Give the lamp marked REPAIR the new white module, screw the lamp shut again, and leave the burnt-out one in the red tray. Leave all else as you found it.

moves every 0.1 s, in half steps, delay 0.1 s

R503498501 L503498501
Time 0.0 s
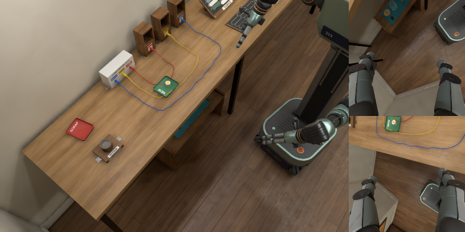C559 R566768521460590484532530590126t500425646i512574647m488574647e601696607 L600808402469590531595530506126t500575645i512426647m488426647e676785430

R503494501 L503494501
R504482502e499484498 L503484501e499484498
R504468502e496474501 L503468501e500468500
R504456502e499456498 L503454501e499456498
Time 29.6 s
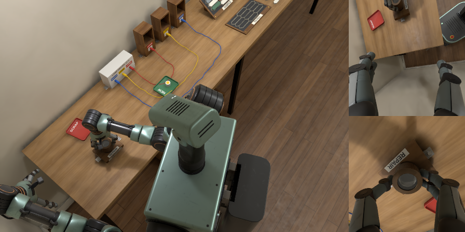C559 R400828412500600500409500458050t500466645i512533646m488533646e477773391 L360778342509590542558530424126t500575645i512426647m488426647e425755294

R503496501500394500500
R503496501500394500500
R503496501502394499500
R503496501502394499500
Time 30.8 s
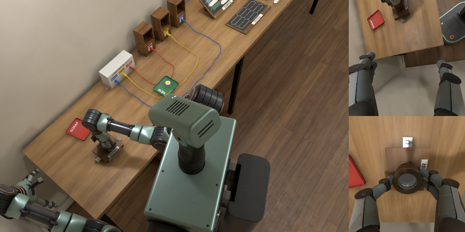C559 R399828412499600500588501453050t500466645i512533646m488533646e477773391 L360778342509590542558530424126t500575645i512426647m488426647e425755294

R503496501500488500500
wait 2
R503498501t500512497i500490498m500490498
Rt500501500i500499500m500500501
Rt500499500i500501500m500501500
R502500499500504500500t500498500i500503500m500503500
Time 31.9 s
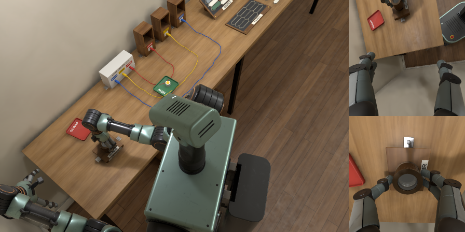C559 R399828412500600500576500435060t500461645i512539646m488538647e477773391 L360778342509590542558530424126t500575645i512426647m488426647e425755294

R504498499500604500500
R502496499500606500500
R502498499500608500500
R502498499500608500500
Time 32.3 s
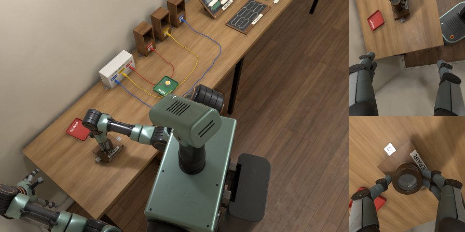C559 R399828412500600500510500401063t500459645i512539646m488539647e477773391 L360778342509590542558530424126t500575645i512426647m488426647e425755294

R504498499500608500500
R504498499500604500500
R503498498500604500500
R502498499500608500500
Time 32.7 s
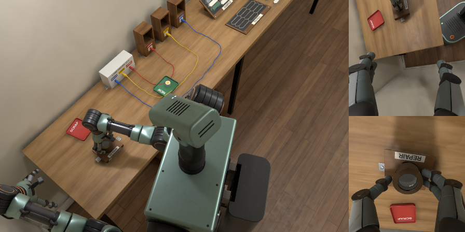C559 R400828412500600500437500422063t500459645i512539646m488539647e477773391 L360778342509590542558530424126t500575645i512426647m488426647e425755294

R502496499500608500500
R502496499500608500500
R502498499501608502500
R503498498501606502500
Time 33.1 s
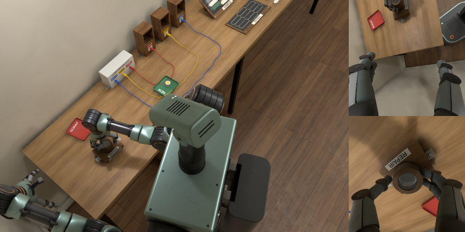C559 R400828412500600500400500499063t500459645i512539646m488539647e477773391 L360778342509590542558530424126t500575645i512426647m488426647e425755294

R503498498500608500500
R501498497500608500500
R502498499500606500500
R502498499498606501500
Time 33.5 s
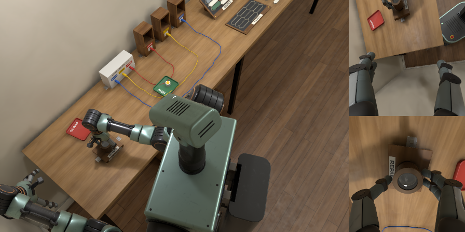C559 R400828412501600500423500563063t500459645i512539646m488539647e477773391 L360778342509590542558530424126t500575645i512426647m488426647e425755294

R502498499500606500500
R502498499500608500500
R502496499501606502500
R502498499501606502500
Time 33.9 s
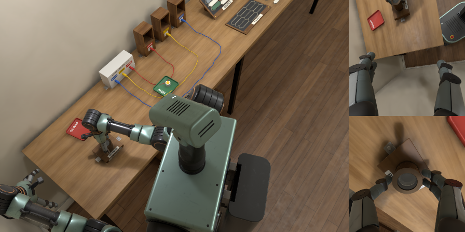C559 R400828412500600499490501599063t500459645i512539646m488539647e477773391 L360778342509590542558530424126t500575645i512426647m488426647e425755294

R499498498500606500500
R500498500500608500500
R500496500500608500500
R503498501500606500500
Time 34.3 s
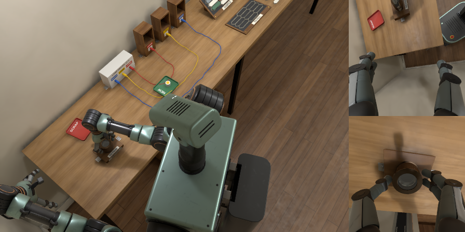C559 R399828412500600500563500578063t500459645i512539646m488539647e476773391 L360778342509590542558530424126t500575645i512426647m488426647e425755294

R503498501500606500500
R503498501500602500500
R502498499500586500500
R502498499501562502500
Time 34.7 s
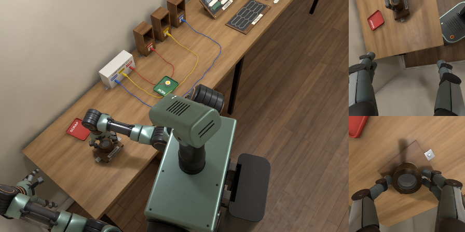C559 R399828412500600500600500507063t500459645i512539646m488539647e476773391 L360778342509590542558530424126t500575645i512426647m488426647e425755294

R502498499501534502500
hold
hold
hold
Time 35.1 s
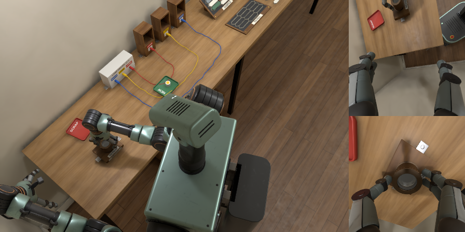C559 R399828412499600500600501492063t500459645i512539646m488539647e477773391 L360778342509590542558530424126t500575645i512426647m488426647e425755294

Rt500505500i500495500m500495500
hold
Rt500505500i500495500m500495500
Rt500505500i500495500m500495500
Rt500501500i500495500m500495500
Ri500499500m500499500
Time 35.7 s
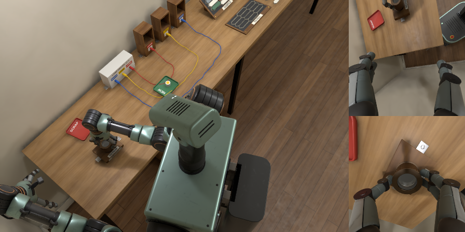C559 R399828412499600500600501493053t500464645i512534647m488534647e477773391 L360778342509590542558530424126t500575645i512426647m488426647e425755294

Rt500510499i500493499m500493499
Rt500520495i500487497m500487497
Rt500525493i500481496m500481496
hold
Rt500525493i500480495m500480495
hold
R503496501
hold
R502496499500488500500
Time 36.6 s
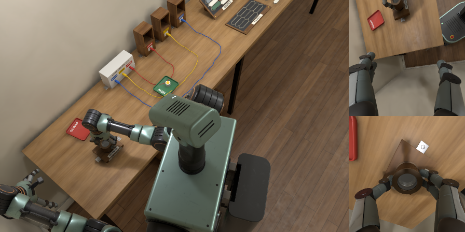C559 R399828412499600500600501493050t500466645i512533646m488533647e477773391 L360778342509590542558530424126t500575645i512426647m488426647e425755294

R502496499500464500500
R502496499500436500500
R503496498500412500500
R503496498500398500500
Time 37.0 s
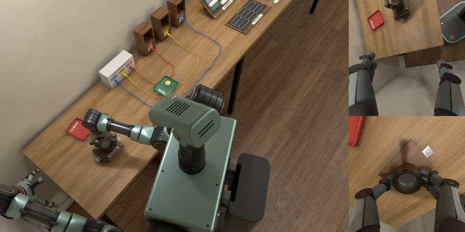C559 R399828412500600500594500535050t500466645i512533646m488533647e477773391 L360778342509590542558530424126t500575645i512426647m488426647e425755294

R503496498500394500500
R504496499498394501500
R504496499498394501500
R504496499500392500500
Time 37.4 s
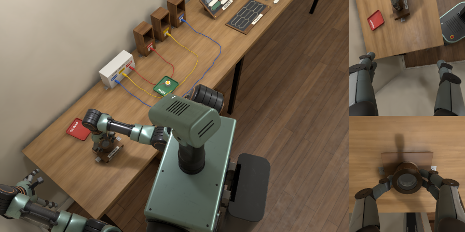C559 R399828412499600499543501590050t500466645i512533646m488533646e477773391 L360778342509590542558530424126t500575645i512426647m488426647e425755294

R504496499500392500500
R504496499500394500500
R504496499500394500500
R504496499500392500500
